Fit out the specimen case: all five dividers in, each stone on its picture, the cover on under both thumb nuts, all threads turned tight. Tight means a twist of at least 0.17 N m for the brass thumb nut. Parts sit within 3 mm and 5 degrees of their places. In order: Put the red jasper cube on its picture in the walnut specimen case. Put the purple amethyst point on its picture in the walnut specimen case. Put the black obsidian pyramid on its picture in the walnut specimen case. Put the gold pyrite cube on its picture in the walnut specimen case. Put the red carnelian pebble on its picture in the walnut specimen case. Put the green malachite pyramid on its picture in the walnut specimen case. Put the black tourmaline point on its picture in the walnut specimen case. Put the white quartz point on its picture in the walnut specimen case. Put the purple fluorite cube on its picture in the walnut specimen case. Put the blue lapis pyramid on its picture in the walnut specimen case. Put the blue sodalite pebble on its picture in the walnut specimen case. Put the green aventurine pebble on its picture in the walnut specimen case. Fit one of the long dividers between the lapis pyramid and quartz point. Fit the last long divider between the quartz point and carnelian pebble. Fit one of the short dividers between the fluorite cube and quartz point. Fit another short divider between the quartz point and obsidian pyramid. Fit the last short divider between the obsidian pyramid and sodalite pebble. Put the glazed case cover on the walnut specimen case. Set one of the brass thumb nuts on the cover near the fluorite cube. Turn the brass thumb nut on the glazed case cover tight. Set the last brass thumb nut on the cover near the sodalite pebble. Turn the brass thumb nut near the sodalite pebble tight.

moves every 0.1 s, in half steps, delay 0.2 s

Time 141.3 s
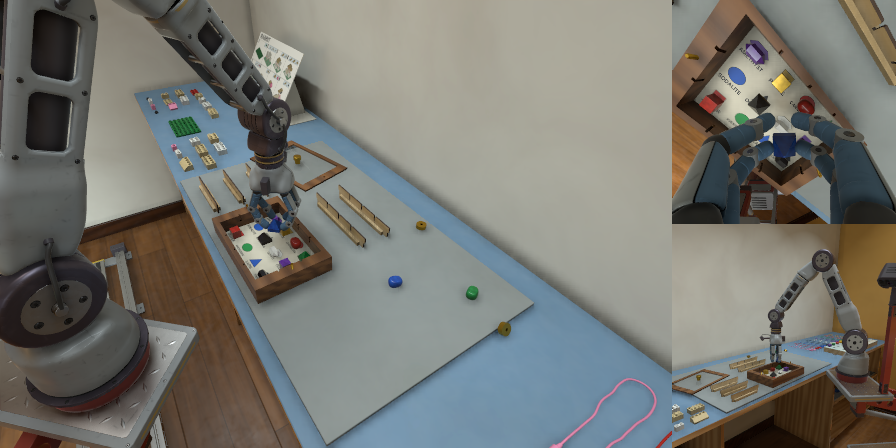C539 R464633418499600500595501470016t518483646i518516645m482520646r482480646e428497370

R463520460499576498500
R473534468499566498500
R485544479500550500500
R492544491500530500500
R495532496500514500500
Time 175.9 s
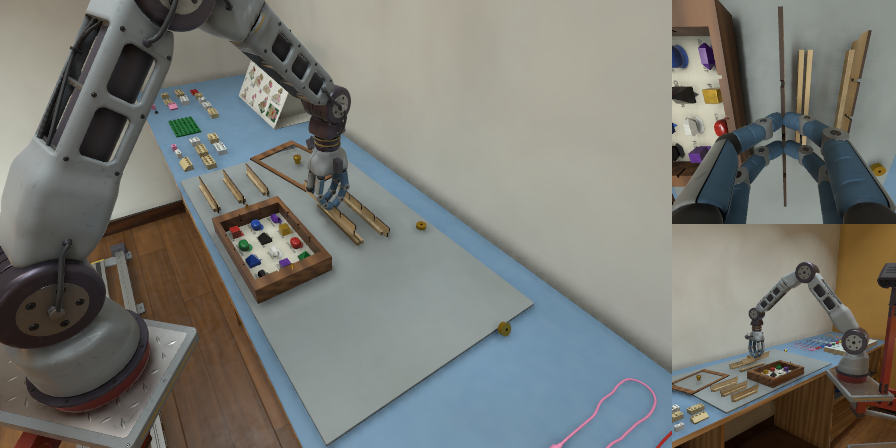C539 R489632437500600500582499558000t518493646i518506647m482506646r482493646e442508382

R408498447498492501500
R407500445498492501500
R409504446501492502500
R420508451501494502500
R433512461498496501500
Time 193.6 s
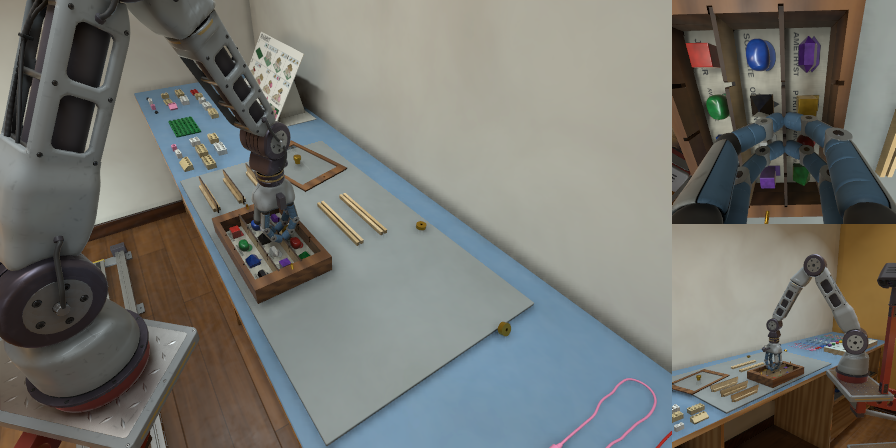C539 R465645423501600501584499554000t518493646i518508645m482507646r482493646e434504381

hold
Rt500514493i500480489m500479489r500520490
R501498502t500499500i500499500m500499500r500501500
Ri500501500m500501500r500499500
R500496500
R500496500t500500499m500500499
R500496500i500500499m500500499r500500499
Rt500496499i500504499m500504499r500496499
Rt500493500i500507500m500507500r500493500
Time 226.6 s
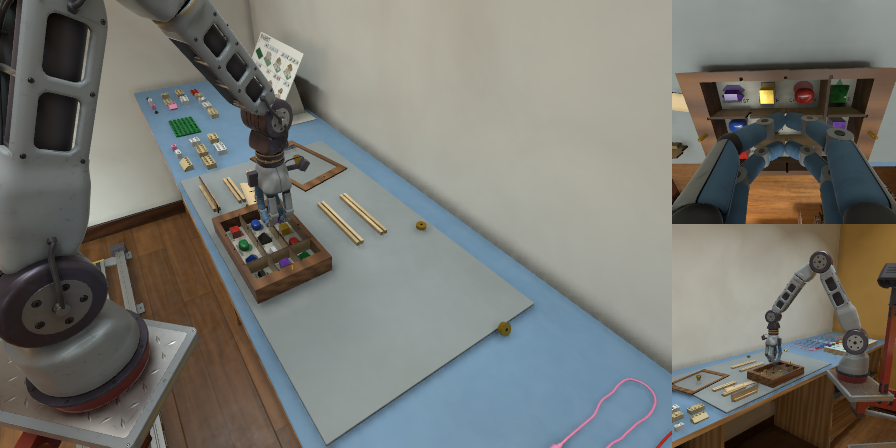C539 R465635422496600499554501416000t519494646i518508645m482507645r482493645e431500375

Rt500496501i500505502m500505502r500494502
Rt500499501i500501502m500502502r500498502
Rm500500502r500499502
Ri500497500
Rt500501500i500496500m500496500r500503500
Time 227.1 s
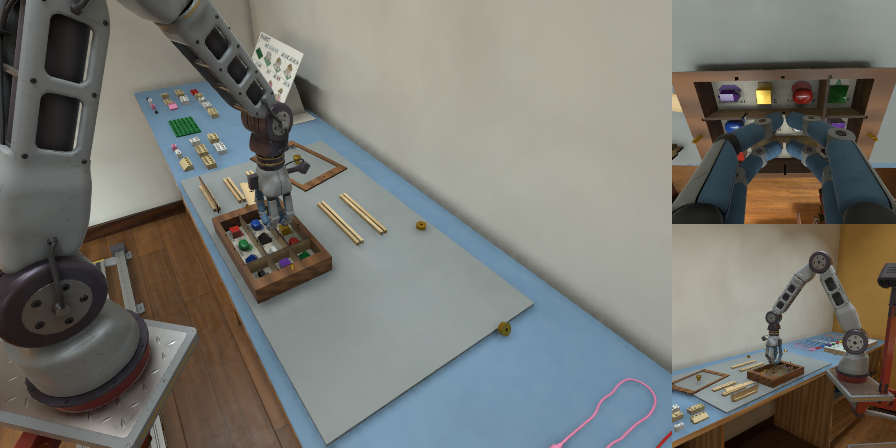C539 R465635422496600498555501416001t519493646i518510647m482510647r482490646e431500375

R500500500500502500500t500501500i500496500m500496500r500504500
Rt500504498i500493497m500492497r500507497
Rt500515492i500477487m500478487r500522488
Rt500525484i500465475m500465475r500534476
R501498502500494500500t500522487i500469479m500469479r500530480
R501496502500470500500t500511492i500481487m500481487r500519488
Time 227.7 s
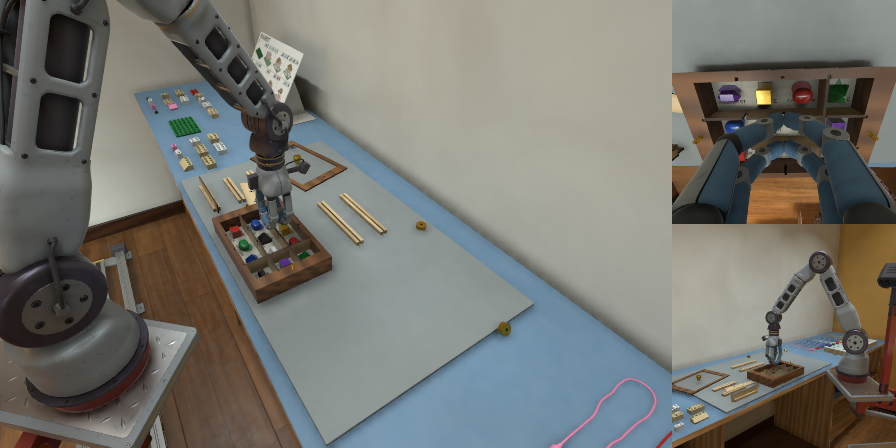C539 R465635422496600498554501416000t519495646i518505646m482505646r482494646e431500375

R501492502503444501500t500493498i500502497m500503497r500498497
R500490504504428500500t500480501i500519501m500520501r500482501
R501492506504422500500t500480502i500521502m500521502r500480502
R501494506503420501500t500486502m500517503
R501494506503420501500i500508501m500507501r500493501
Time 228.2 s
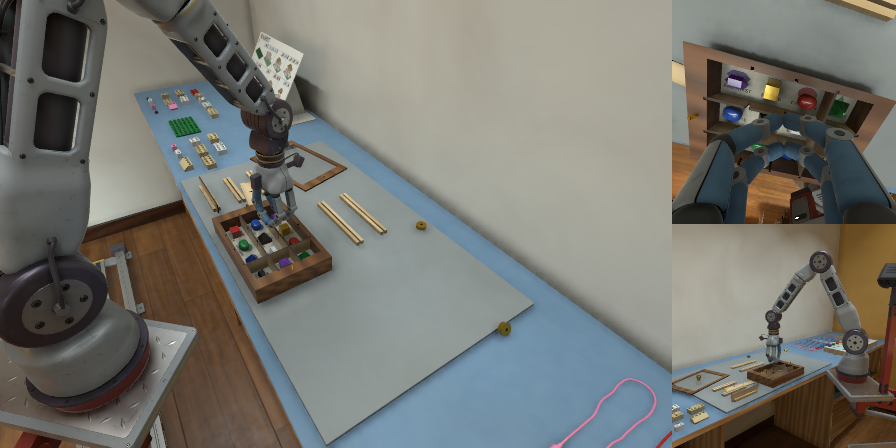C539 R465634423497600499584502446013t519483645i518513645m482513645r482487644e430499374

R501496506503420501500t500500501i500502501
R501496506502420499500
R503496508502424499500t500501500i500499500r500501500
R501494509503434501500t500501500m500499500
R501498506503460501500i500499500
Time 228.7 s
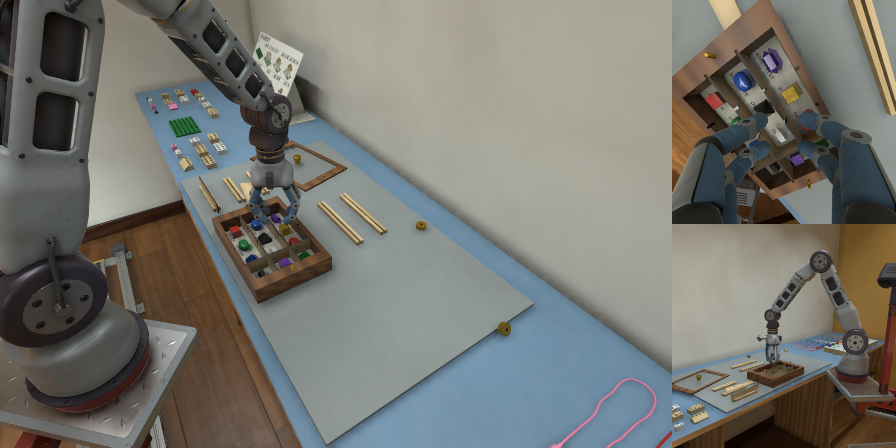C539 R465632425499600499598501518034t519475647i518525647m482525646r482475646e429499375

Rt500501500i500499500
Rt500501500i500498500m500499500
hold
Ri500499500r500500501
Rt500493503i500507502m500507503r500493503
Rt500480504i500524504m500523504r500477504
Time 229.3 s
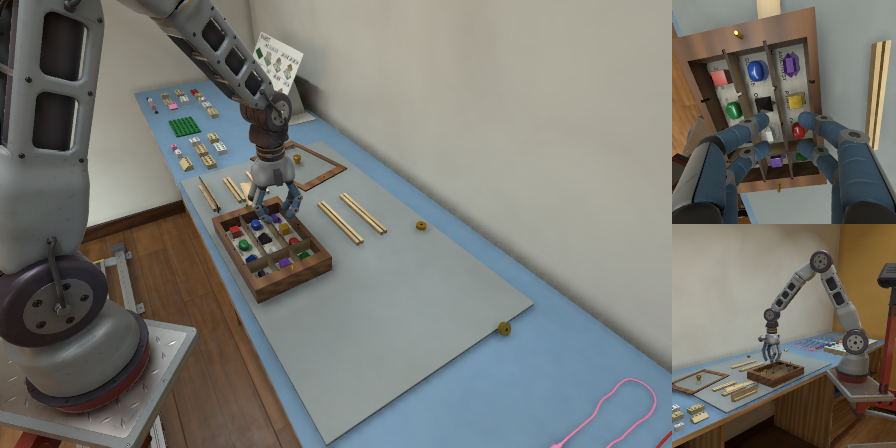C539 R466632426499600500591501541030t519477647i518523647m482523646r482476646e429499375

Rt500459502i500539502m500540502r500462502
Rt500460498i500541498m500542498r500459498
Ri500530496m500530496r500470496
Rt500485496i500516496
hold
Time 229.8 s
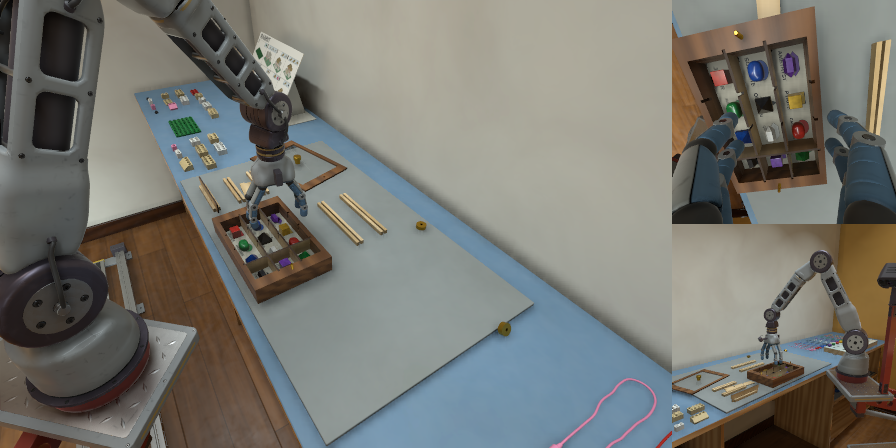C539 R466632426499600500591501541119t519432648i518568649m482568649r482432649e429499375

Rm500502499
Rt500499500
Rt500506500i500498500m500499500r500501500
Rt500510500i500495500m500495500r500505500
Rt500512500i500492500m500492500r500508500
Rt500510500i500490500m500490500r500510500
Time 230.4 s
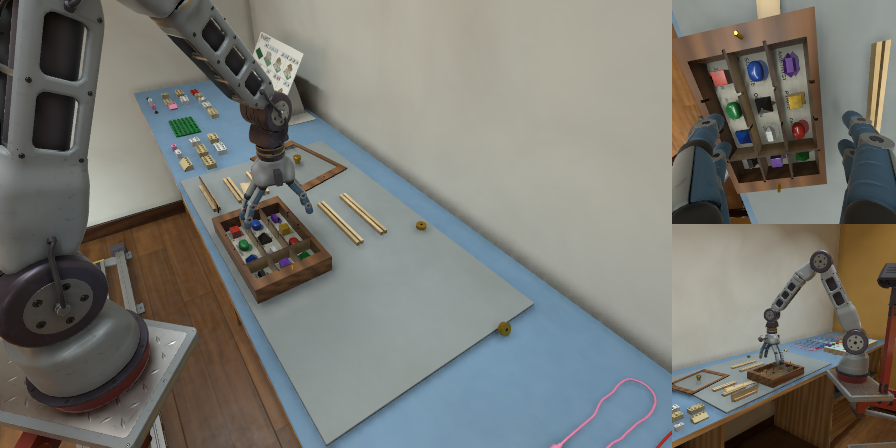C539 R466632426499600500591501541126t519428647i518572647m482573647r482427647e429499375

Rt500508500i500489500m500490499r500510499
Rt500506500i500489500m500489500r500510500
Rt500504500i500489500m500490500r500510500
Rt500504500i500489500m500489500r500511500
Rt500505500i500489500m500489500r500511500
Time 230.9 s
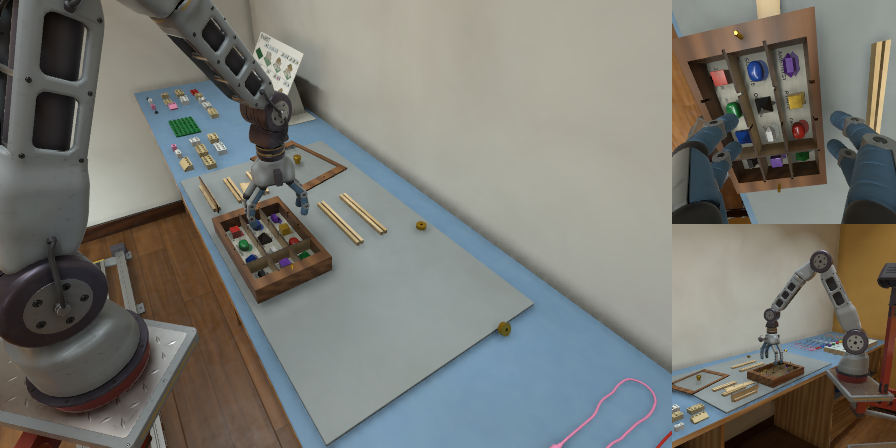C539 R466632426499600500591501541097t519443647i518557647m482557647r482442647e429499375

Rt500507500i500489495m500489496r500511497
Rt500508500i500488491m500489492r500511493
Rt500508499i500489487m500489488r500511489
Rt500508495i500490488m500490487r500510486
Rt500508492i500497493m500496493r500503493
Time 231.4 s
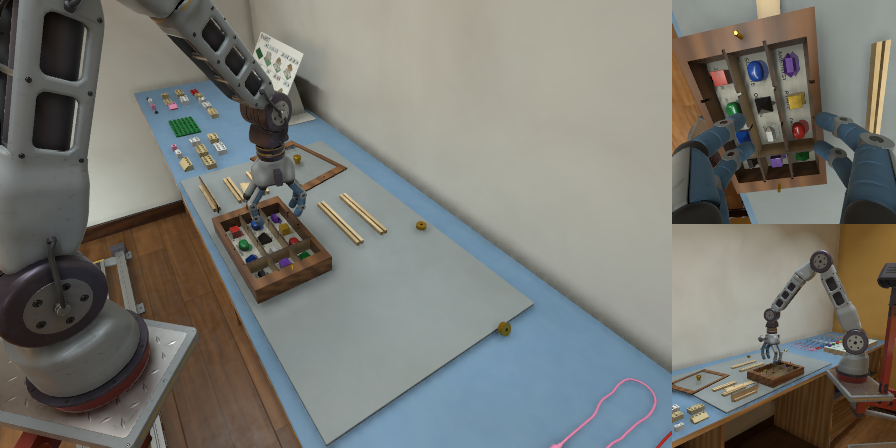C539 R466632426499600500591501541069t519452647i518538641m482539642r482460642e429499375

Rt500509489i500497496m500496495r500503494
Rt500509488m500498498r500503498
Rt500509494i500498499m500498499r500503499
Rt500507501i500488496m500488496r500512496
Rt500497502i500499500m500499500r500501500
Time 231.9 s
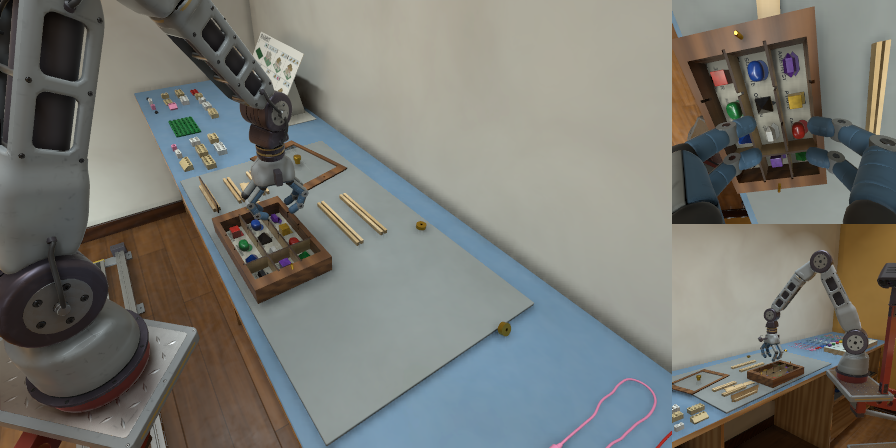C539 R466632426499600500591501541046t519468632i518530630m482530631r482469631e429499375

Rt500499497i500502501
Rt500500496
Rm500503501
hold
Rr500499500
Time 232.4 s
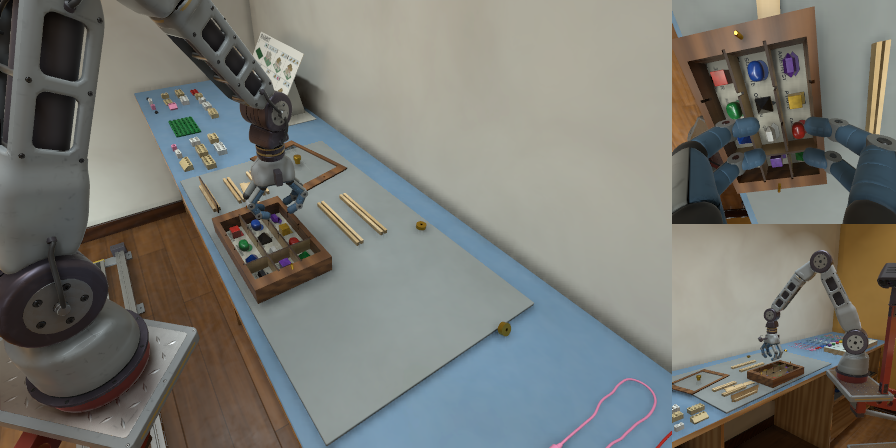C539 R466632426499600500591501541044t519470631i518530631m482529630r482471631e429499375

hold
B501500500
B506505500
B516515500
B528525500
B537532499
B542537499
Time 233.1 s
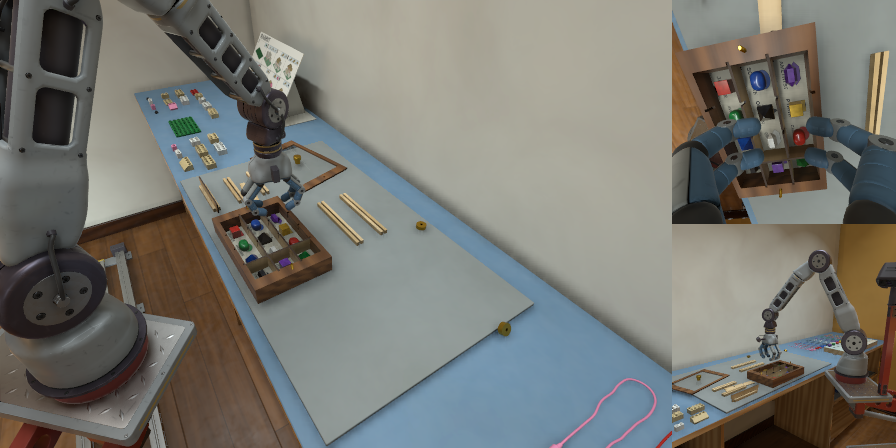C539 R460632436499600500591501541043t519470631i518530631m482530631r482470631e425499382

B543539499
B541537500
B536532500
B527525500
B516515500
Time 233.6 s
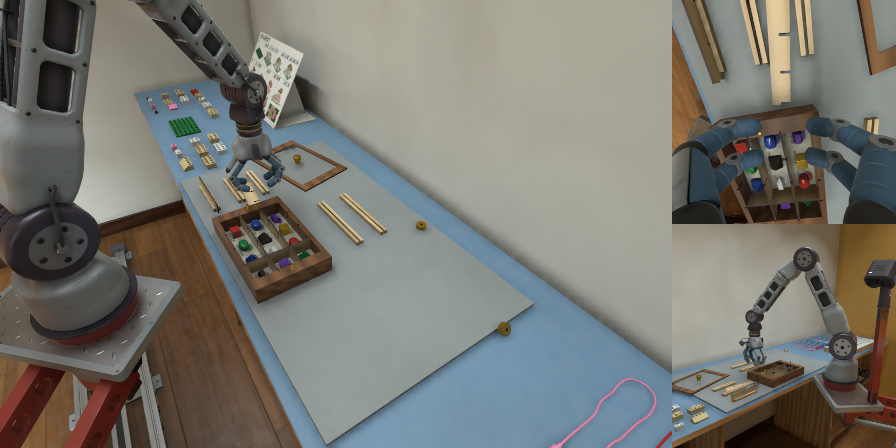C539 R446632460499600500591501541043t519470631i518530631m482530631r482470631e410499407

hold
hold
hold
hold
hold
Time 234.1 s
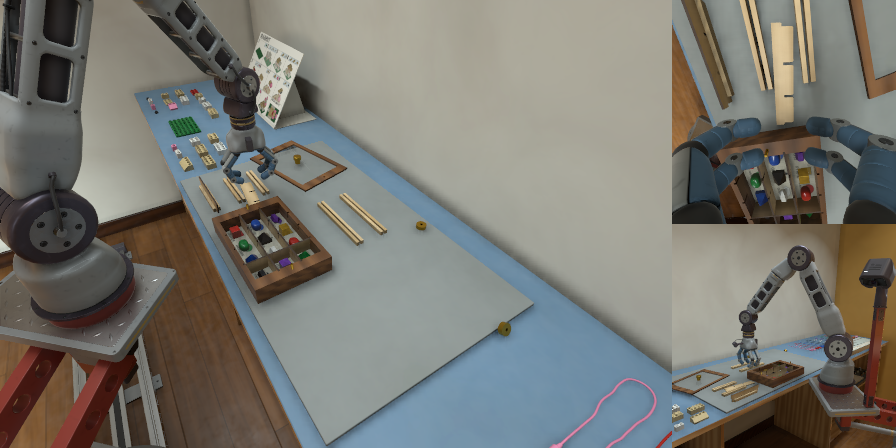C539 R444632463499600500591501541043t519470631i518530631m482530631r482470631e408499412

R500512500
R498528501
R498548504
R497558502
R498552501499500498500
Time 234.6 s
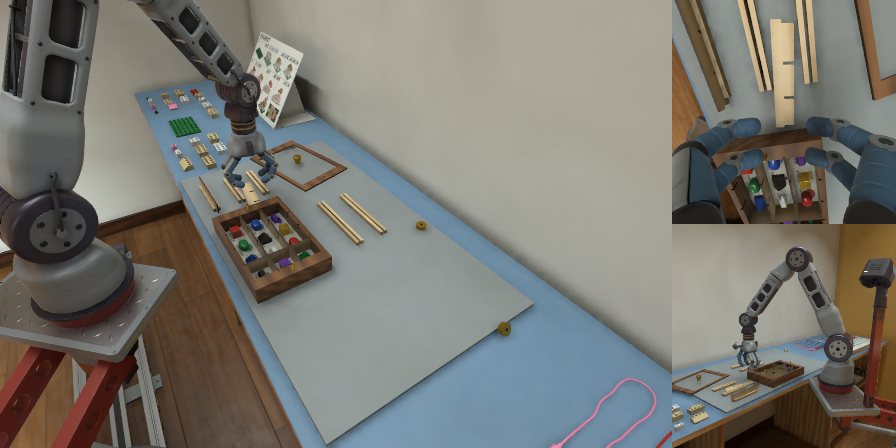C539 R444639464499600500591501541043t519470631i518530631m482530631r482470631e410502415

R498536501
R500518500
hold
hold
hold
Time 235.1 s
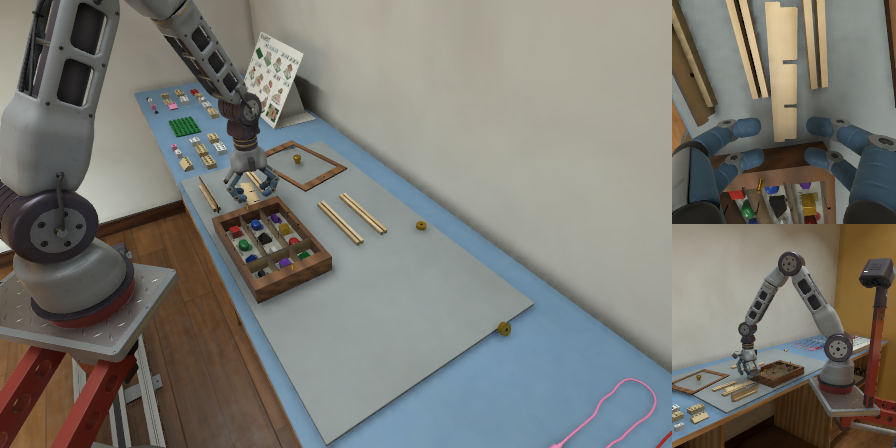C539 R443646464499600499591501541043t519470631i518530631m482530631r482470631e413505420

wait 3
R501516502
R499532503502500499500
R498542501
R500540500
R503530501
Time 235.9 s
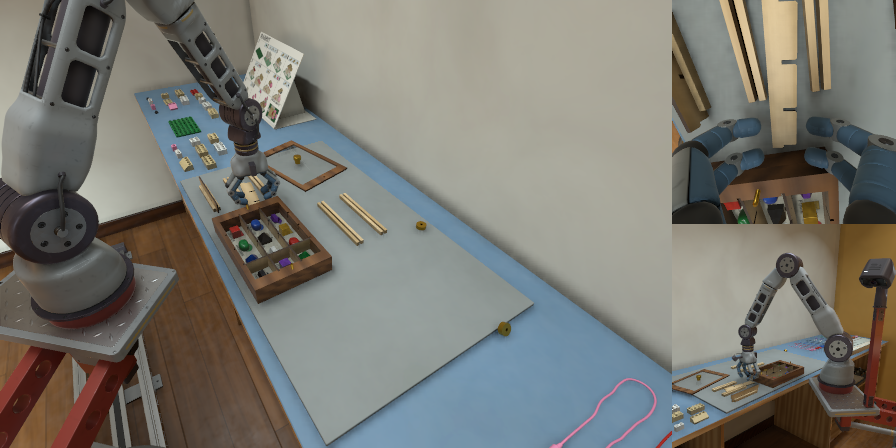C539 R443651464500600500591500541043t519470631i518530631m482530631r482470631e415508424

R500516500
R500506500
hold
hold
hold
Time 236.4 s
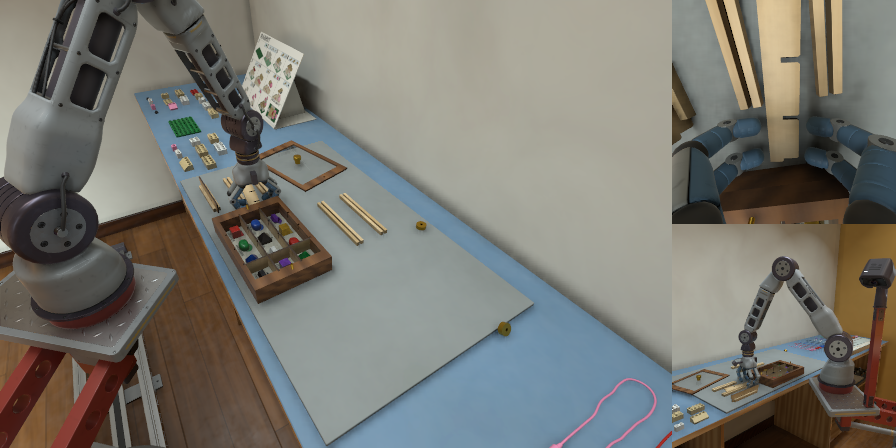C539 R443656464500600500591500541043t519470631i518530631m482530631r482470631e417511426

R500502500
hold
R500504500
R500504500
R500506500
R500504500
R500504500
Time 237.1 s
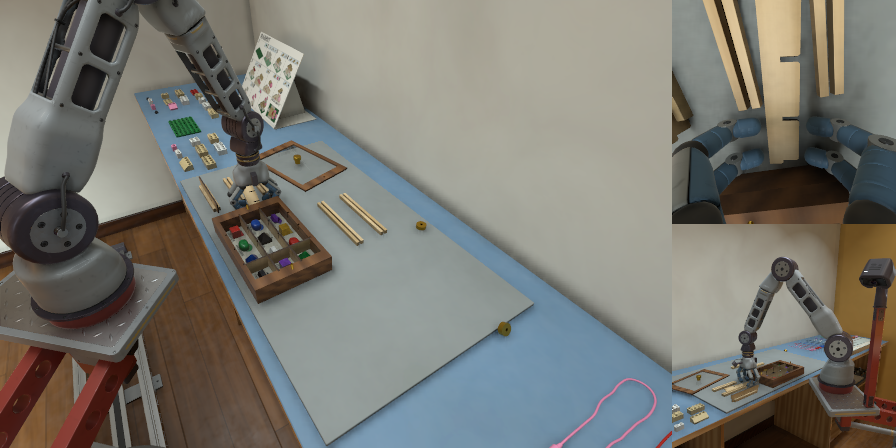C539 R443657464500600500591500541043t519470631i518530631m482530631r482470631e418511427

R500504500
R500506500
R500500500
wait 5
Rt500503500i500498500m500498500r500502500
Rt500506500i500495500m500495500r500505500
Rr500505500
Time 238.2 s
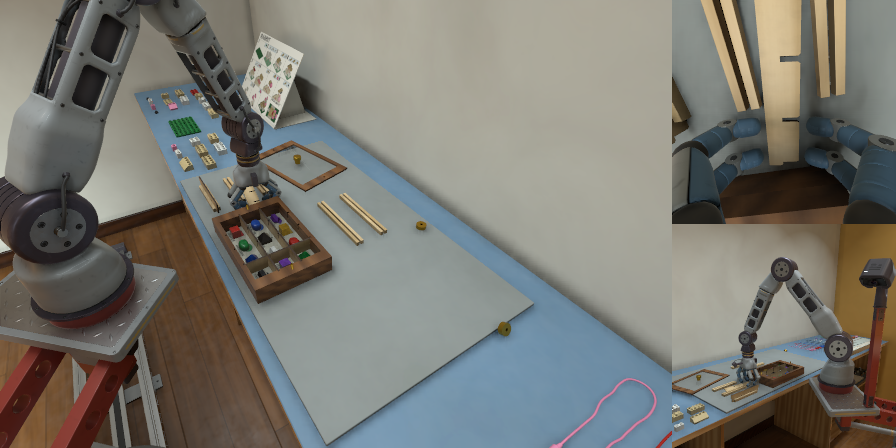C539 R444657464500600500591500541043t519470631i518530631m482530631r482470631e418512427

Ri500495500m500495500r500505500
Rt500502500i500495500m500495500r500505500
Ri500495500m500495500r500505500
Rt500502500i500495500m500495500r500505500
Rt500499499i500499499m500499499r500501499
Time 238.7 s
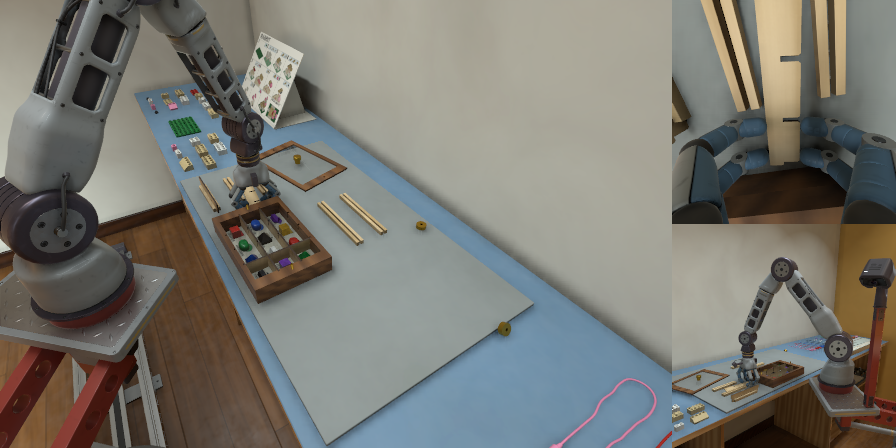C539 R444657464500600500591500541030t519476631i518523630m482523631r482477631e418512427

R499502498t500501498i500496498m500496498r500505498
Ri500495497m500495497r500506497
hold
hold
Ri500496499
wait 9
R500498500
R500496500
R500490500
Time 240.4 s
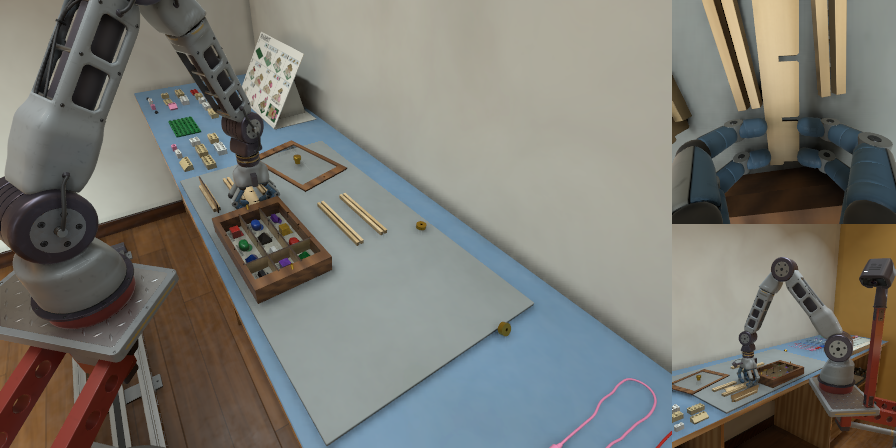C539 R443657464500600500591500541028t519476630i518521630m482522630r482478630e418512427

R500484500
R500480500
R500482500
hold
hold
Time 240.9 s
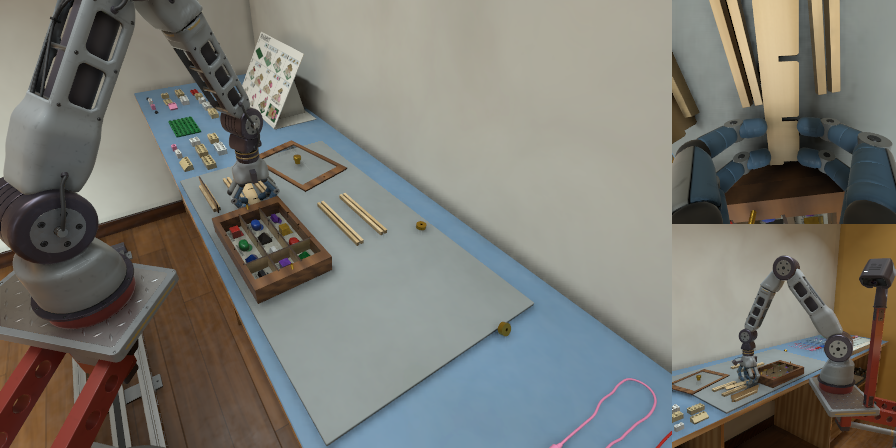C539 R443654464500600500591500541028t519476630i518521630m482522630r482478630e416509424

R500500500
hold
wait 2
R499490503
R500478507
R504468521
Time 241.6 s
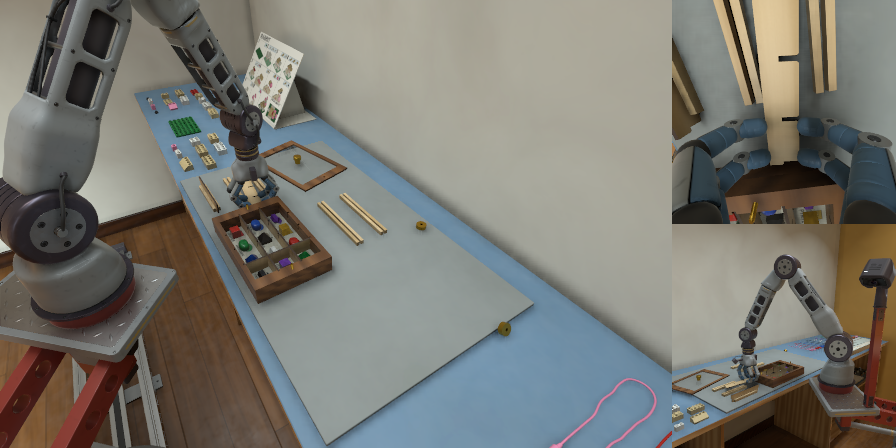C539 R443653464500600500591500541028t519476630i518521630m482522630r482478630e416509424

R510464534
R517470550500508500500
R523482563500518500500
R526492568500532500500
R526494568500546500500
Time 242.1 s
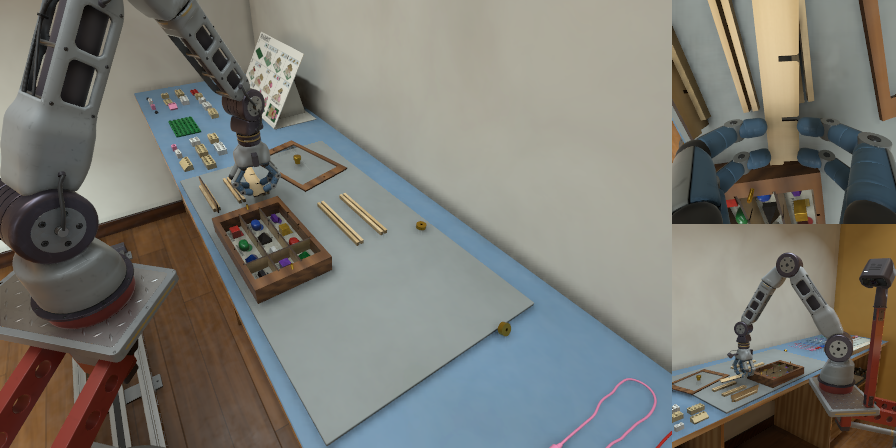C539 R446645473500600500593500537028t519476630i518521630m482522630r482478630e414509425

R525496567500552500500
R524498565500552500500
R526498564500550500500
R526500564499550498500t500501500
R527502566501552497500
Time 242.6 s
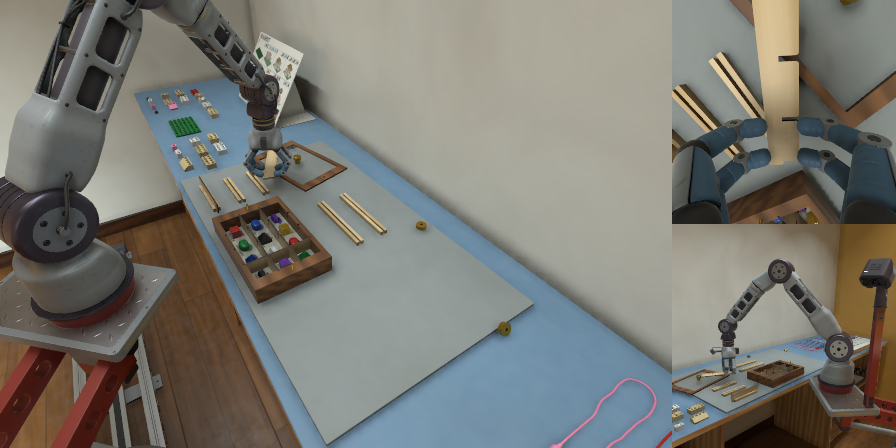C539 R454643493499600500599501490028t519476630i518521630m482522630r482478630e418517434

R525506567502550499500
R524510561500540500500m500496499
R520512554500530500500
R514512541502516499500
R510508527
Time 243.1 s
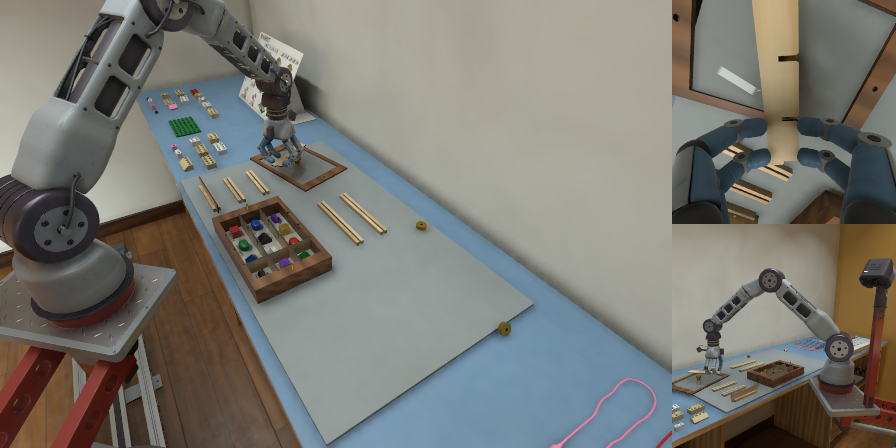C539 R460645509500600499587500451028t519476630i518521630m482522630r482478630e421528443

R506504513
R502502503
hold
hold
hold
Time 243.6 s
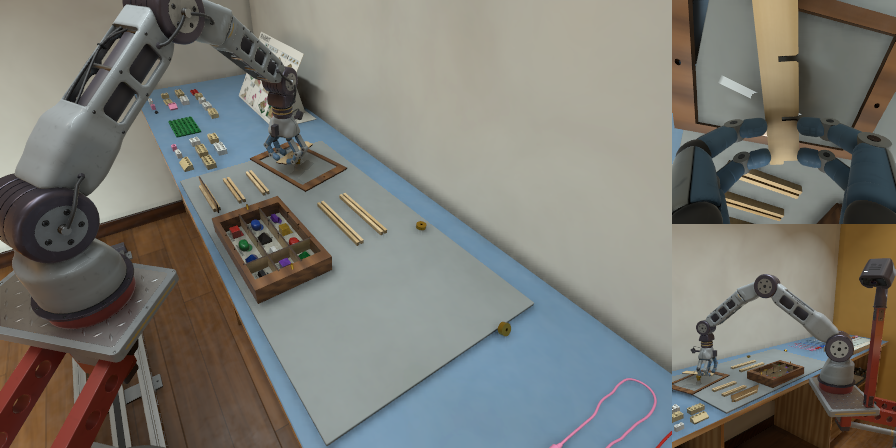C539 R461646513500600500586500450028t519476630i518521630m482521630r482478630e422531446

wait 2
R498504501
R498510504
R499512503
R501510502502502499500
R500508500
R500506500
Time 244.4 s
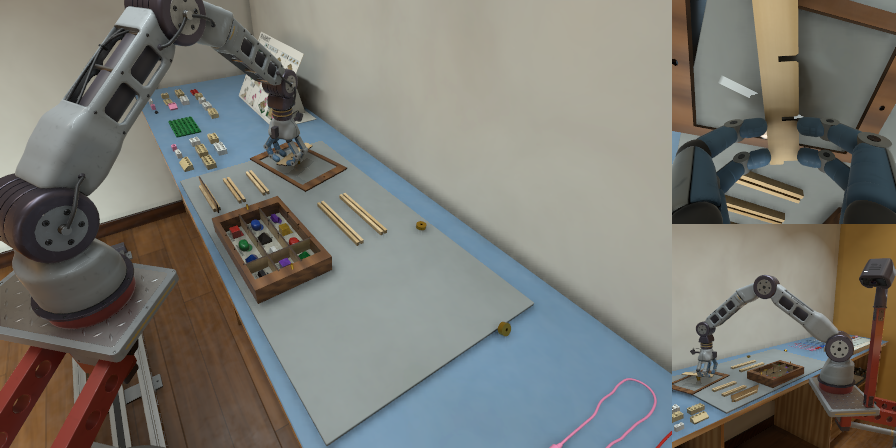C539 R461648514500600501586500449028t519476630i518521630m482521630r482478630e422532446

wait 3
Ri500498499m500498499r500503499
Rt500500499i500499500m500499500r500501500
Rt500499500i500501500m500501500r500499500
hold
Rt500498500i500502500m500502500r500498500
Rt500496500i500506500m500505500r500495500
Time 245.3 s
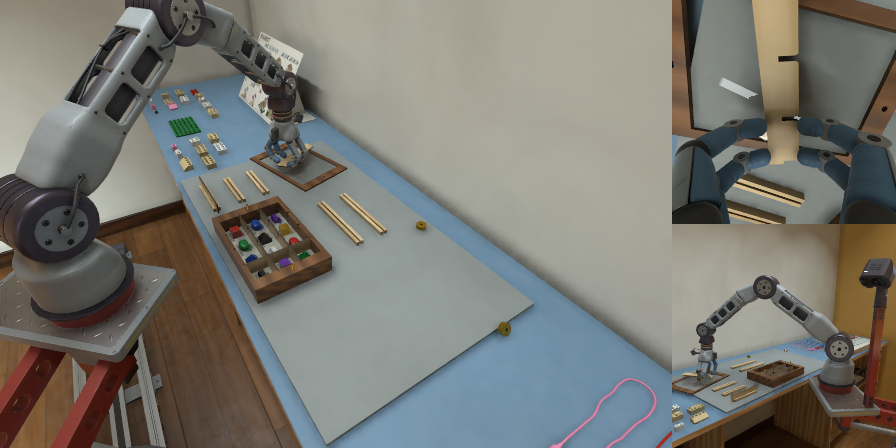C539 R461649514501600501586500449029t519476630i518521630m482522630r482477630e422532446

Rt500494501i500509500m500508500r500493500
Rr500494500
hold
hold
hold
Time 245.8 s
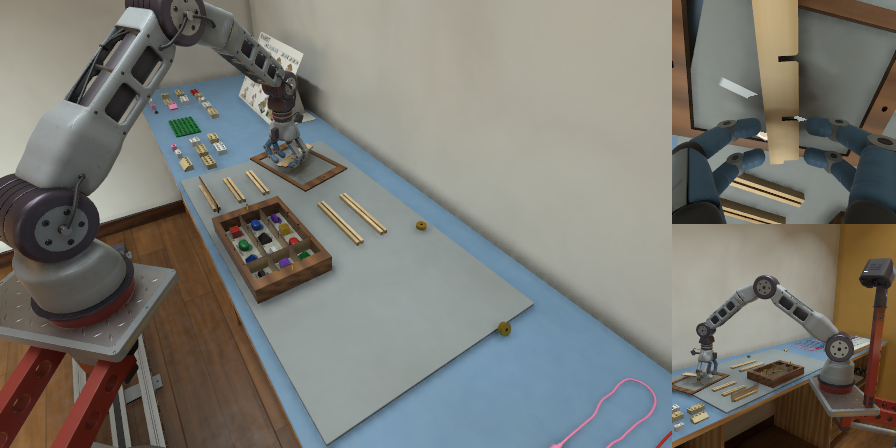C539 R461649514501600501586500449045t519469631i518530630m482530630r482470631e422532446

hold
R498488501
R497474507
R491456520
R486446535
R482444547
